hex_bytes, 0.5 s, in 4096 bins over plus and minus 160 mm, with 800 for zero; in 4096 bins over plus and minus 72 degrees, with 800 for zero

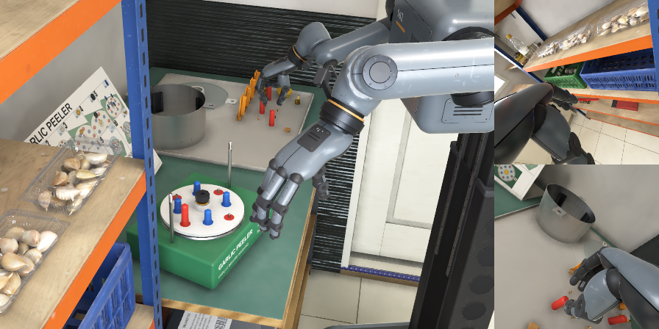R 101 866 1694, -1 100 -1, -97 -1 25, 24, tips 17 26 124, 25 67 125, 6 67 125, -13 40 67. L 86 573 783, 0 100 1, 81 -1 59, 96, tips 17 13 122, 29 -106 123, 6 -107 125, -18 -107 121. Base. Camera 958, 2 54 84, 100 -3 0

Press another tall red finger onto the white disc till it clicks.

7EF7FF99780C7FA80EC03800800800800800800800800800800800800800800800800800800000800800800800800800800800800800800800800800800
